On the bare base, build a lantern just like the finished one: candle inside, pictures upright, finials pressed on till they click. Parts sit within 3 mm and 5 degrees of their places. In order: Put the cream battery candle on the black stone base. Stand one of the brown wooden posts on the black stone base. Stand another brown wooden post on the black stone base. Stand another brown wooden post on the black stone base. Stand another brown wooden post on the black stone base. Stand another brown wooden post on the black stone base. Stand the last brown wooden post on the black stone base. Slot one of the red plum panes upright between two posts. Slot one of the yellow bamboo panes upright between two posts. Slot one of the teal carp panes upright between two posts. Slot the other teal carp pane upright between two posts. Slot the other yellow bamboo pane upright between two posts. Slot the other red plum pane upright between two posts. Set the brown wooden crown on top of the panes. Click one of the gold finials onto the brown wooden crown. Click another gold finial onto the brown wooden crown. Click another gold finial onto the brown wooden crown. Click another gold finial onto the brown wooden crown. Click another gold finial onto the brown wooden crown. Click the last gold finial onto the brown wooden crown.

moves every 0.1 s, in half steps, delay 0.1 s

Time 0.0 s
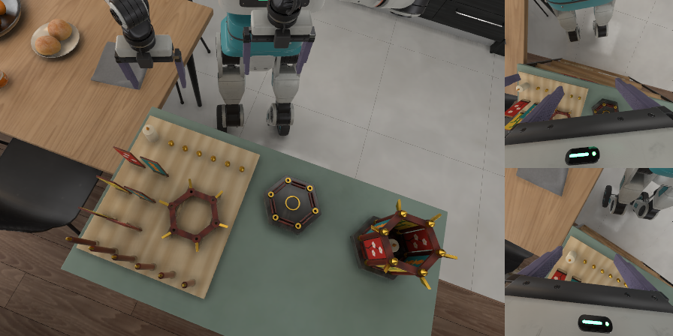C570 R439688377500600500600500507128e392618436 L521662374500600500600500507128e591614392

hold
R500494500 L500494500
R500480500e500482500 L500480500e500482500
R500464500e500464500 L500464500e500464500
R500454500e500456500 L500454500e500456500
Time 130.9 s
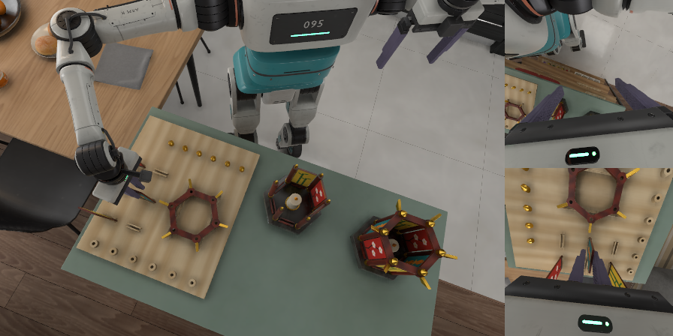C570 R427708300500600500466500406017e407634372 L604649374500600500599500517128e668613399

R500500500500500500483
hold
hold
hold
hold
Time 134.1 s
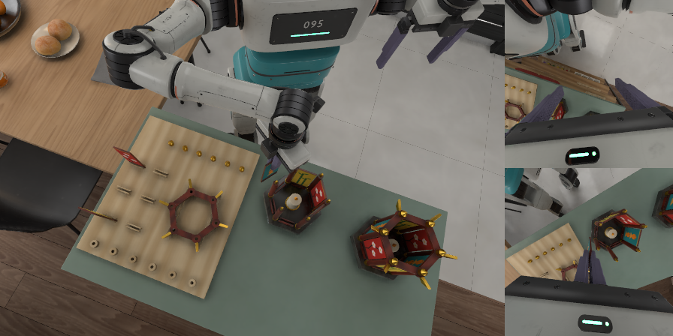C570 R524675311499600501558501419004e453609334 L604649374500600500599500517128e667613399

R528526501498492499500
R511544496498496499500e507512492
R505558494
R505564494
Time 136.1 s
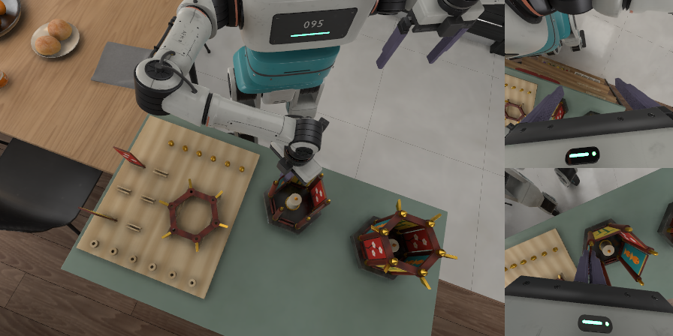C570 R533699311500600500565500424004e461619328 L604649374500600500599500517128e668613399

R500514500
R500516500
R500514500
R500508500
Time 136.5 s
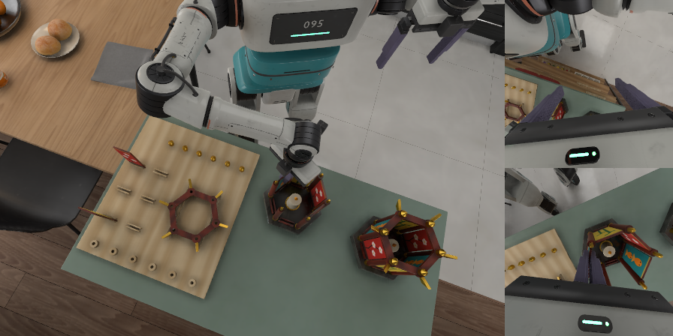C570 R533702311500600500565500424004e461620328 L604649374500600500599500517128e668613399

hold
hold
R500502500500500500510
R500502500500500500505
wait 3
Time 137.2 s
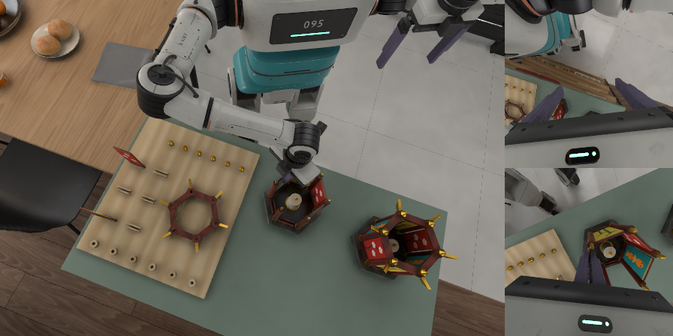C570 R533703311500600500565500424004e461621328 L604649374500600500599500517128e668613399

R500500500
hold
hold
hold
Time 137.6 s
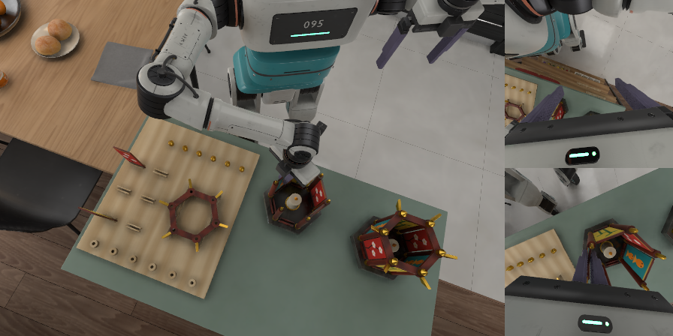C570 R533703311500600500565500424008e461621328 L604649374500600500599500517128e668613399

R500486500
R500474500
R500468500
R500468500
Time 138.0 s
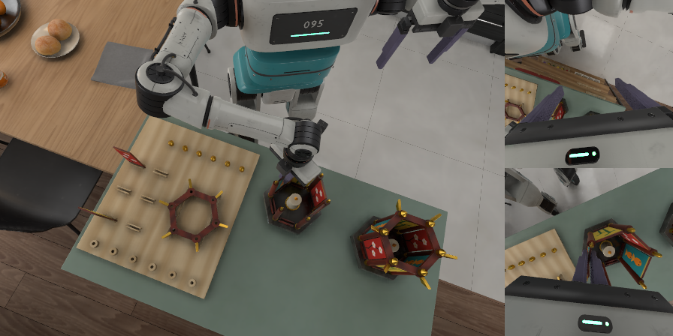C570 R533701311500600500565500424008e461620328 L604649374500600500599500517128e668613399

R500472500e500480506
R500480500
R500482500
R500482500
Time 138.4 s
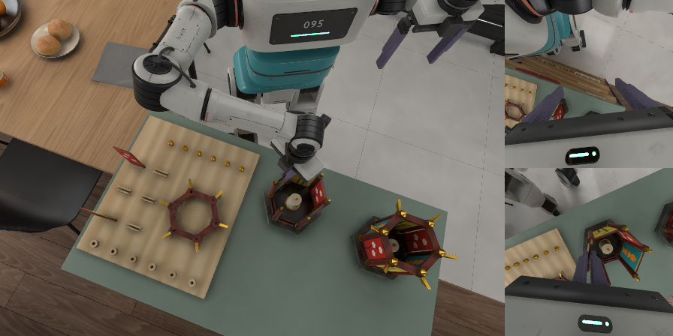C570 R533695311500600500565500424008e461616329 L604649374500600500599500517128e668613399

R500474500
R498462499500502500505
R489452498500506500500
R473448495500512500504
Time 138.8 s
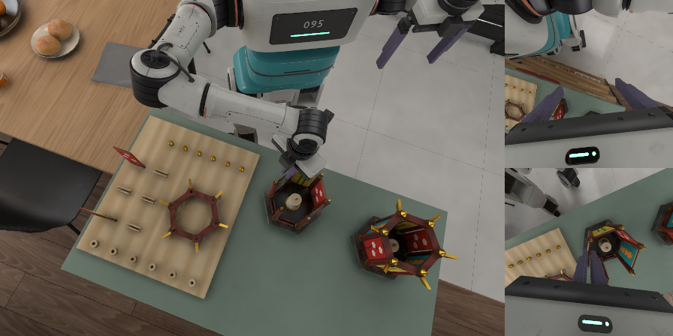C570 R533688311500600500564500423008e461614330 L604649374500600500599500517128e668613399

R445460489500516500500
R421478487500518500500
R405496483502522501500
R400506481502522501503e424510535
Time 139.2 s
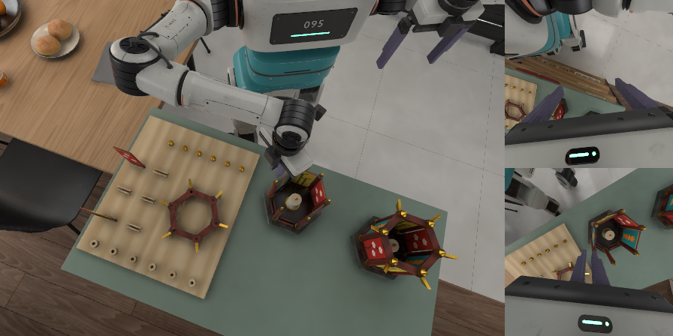C570 R524680309500600499557499418013e451611334 L604649374500600500599500517128e668613399

R397510481502522501500e426512539
R397510481500522500507e429516541
R397512481500522500500
R397512481502522501509
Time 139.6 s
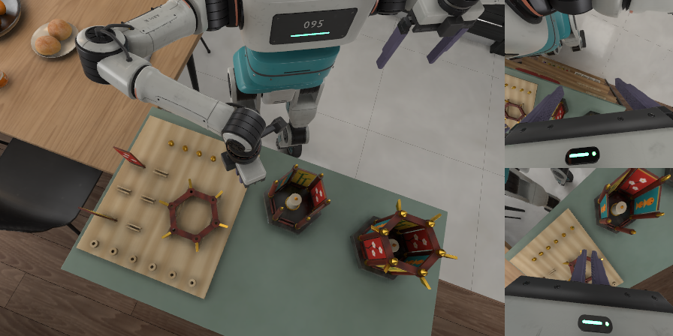C570 R499682304501600500540500408012e434614343 L604649374500600500599500517128e668613399

R397510481500522503500
R397510481499522502500
R397510481499522502500
R397510481502522501504e466514539
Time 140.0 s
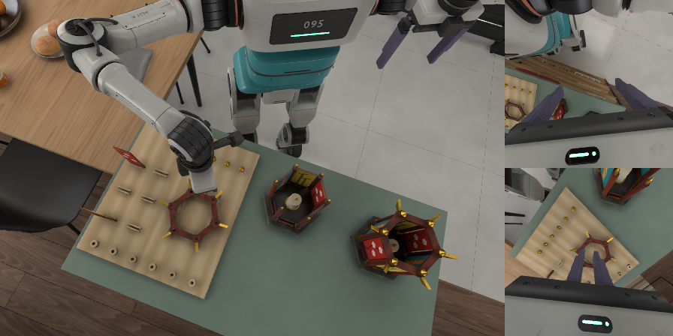C570 R476684300501600500524500403021e421620352 L604649374500600500599500517128e668613399

R397510481502522501500
R398510480499522502503
R397512481499522502500
R397510481500522503500
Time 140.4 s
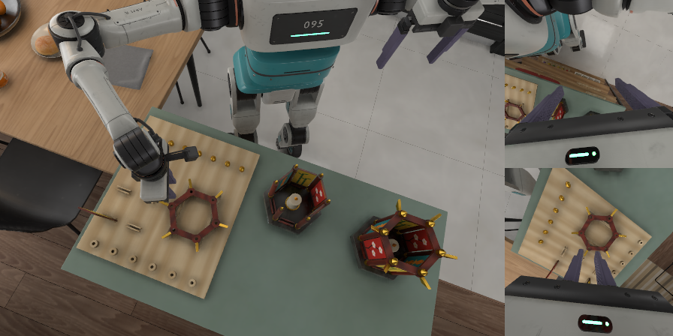C570 R456686296501600500509500400028e414624360 L604649374500600500599500517128e668613399

R397510481500522503500
R400510481499522502504
R397510481499522502500
R397510481499522502503e500498500
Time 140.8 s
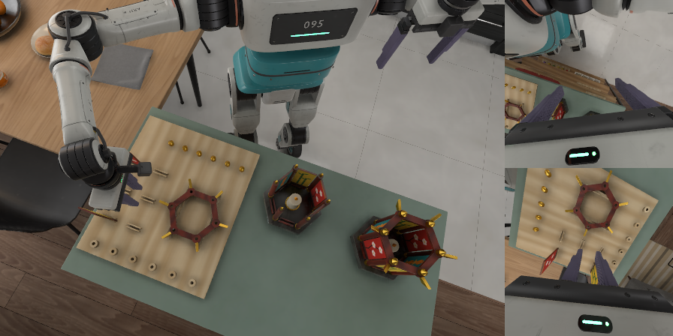C570 R430689292500600500490500401032e411628364 L604649374500600500599500517128e668613399

R398512480499522502500
R404512479499522502500
R418520484500518503500
R440524487500514503500
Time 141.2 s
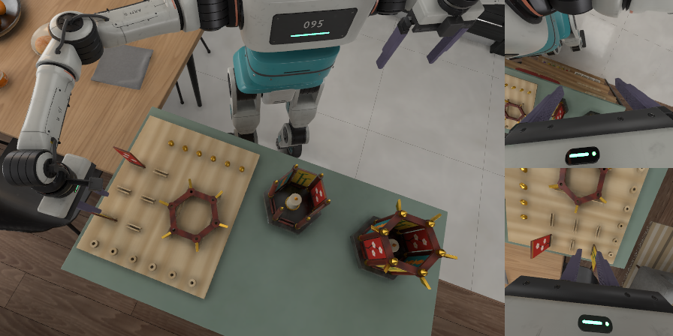C570 R408691288501600500473500404035e412628362 L604649374500600500599500517128e668613399

R468522491499510502500
R490518496
R498510499
hold
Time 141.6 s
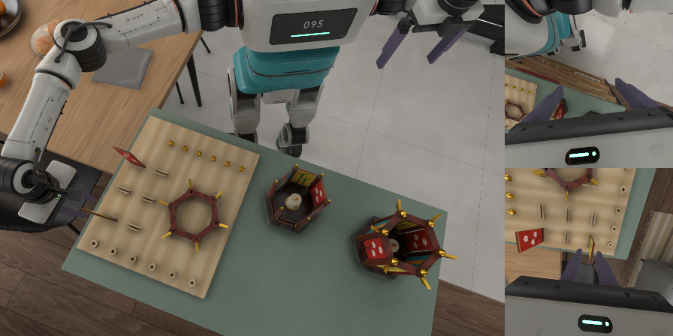C570 R399695286501600500466500406035e414629359 L604649374500600500599500517128e668613399

hold
hold
hold
R500510497
R500524494500500500487
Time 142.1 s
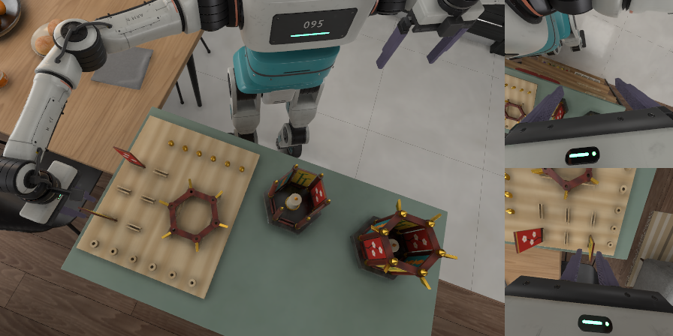C570 R399696286500600500466500406035e414629360 L604649374500600500599500517128e668613399

R500540494
R501550496500500500482
R501542498
R501526498
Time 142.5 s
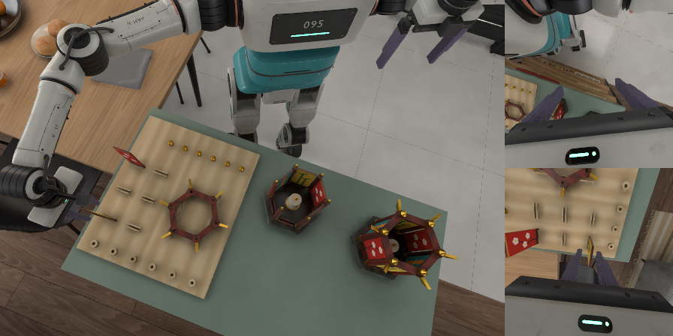C570 R399703285500600500466500406034e415632358 L604649374500600500599500517128e668613399

R500512500
hold
hold
R500500500500500500483
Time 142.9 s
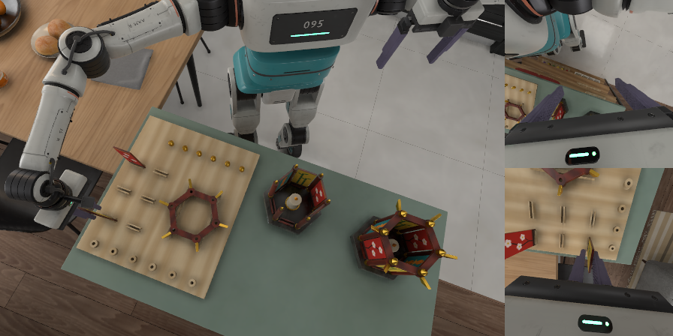C570 R399708285500600500466500406017e415633358 L604649374500600500599500517128e668613399

hold
hold
hold
hold
hold
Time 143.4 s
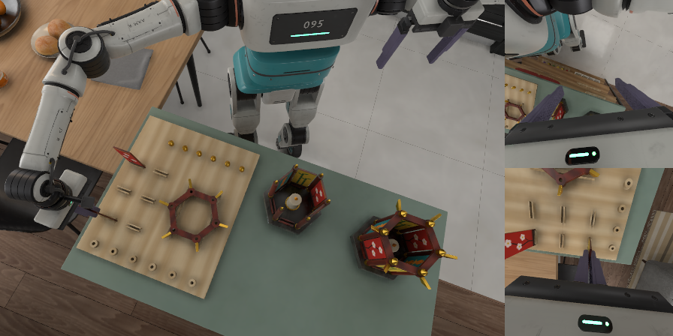C570 R399708285500600500466500406004e415633358 L604649374500600500599500517128e668613399

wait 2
R500486500
R501472498
R507462501
R518456500
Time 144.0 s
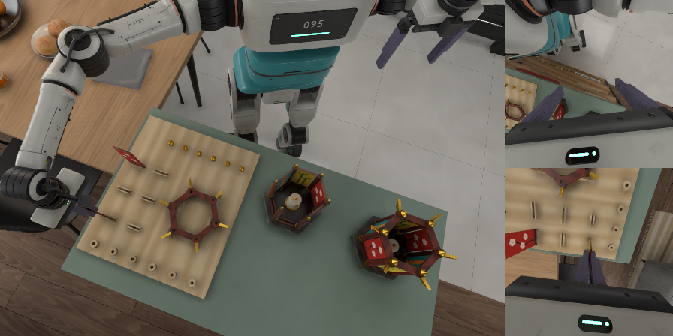C570 R399704285500600500466500406004e415632358 L604649374500600500599500517128e668613399

R547462498
R578472496e500480503
R595478495
R605478496
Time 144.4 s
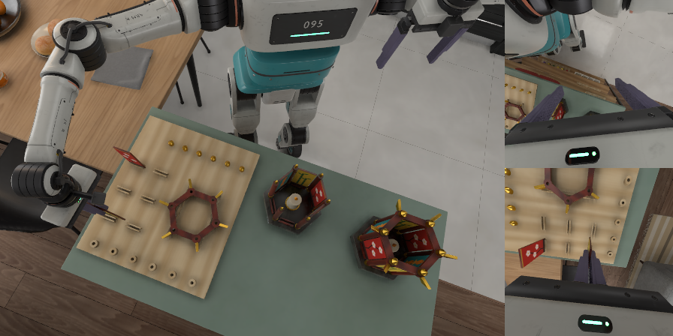C570 R409697284500600500466500406004e414629359 L604649374500600500599500517128e668613399

R607480496
R607480496
R607480496
R607480496
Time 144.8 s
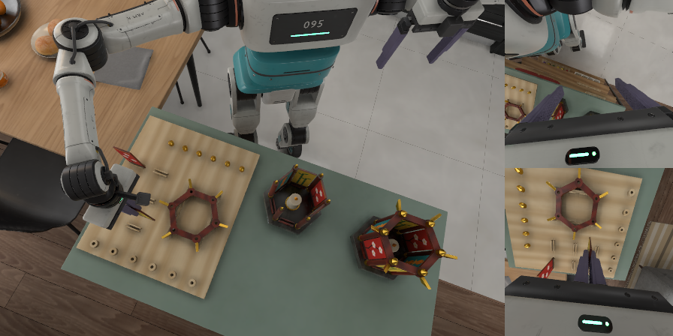C570 R436692283500600500466500406004e416626357 L604649374500600500599500517128e668613399

R606480495
R606480495e536476465
R607480496e541476462
R607480496e546476463
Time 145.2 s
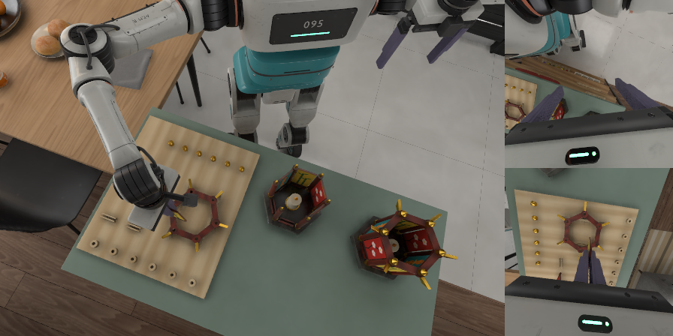C570 R459687282500600500466500406004e423622350 L604649374500600500599500517128e668613399

R606482497
R606480495
R606480495
R607480496
